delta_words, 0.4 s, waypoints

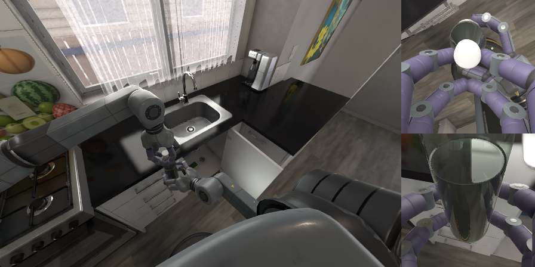R -152 655 341, -71 46 54, 61 1 79, 53, tips 22 -36 175, 22 36 175, -22 37 175, -22 -36 175. L -153 493 322, 0 100 0, 100 0 8, 24, tips 22 20 175, 22 -23 175, -22 -6 175, -22 6 175. Camera 1606, 0 72 69, 100 0 0

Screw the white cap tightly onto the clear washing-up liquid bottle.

R up 1 tipaway 0 close 15t500521493i500470491m500468490r500531490 L left 6 cw 13 close 14t500483493i499527489m500526485r500474485
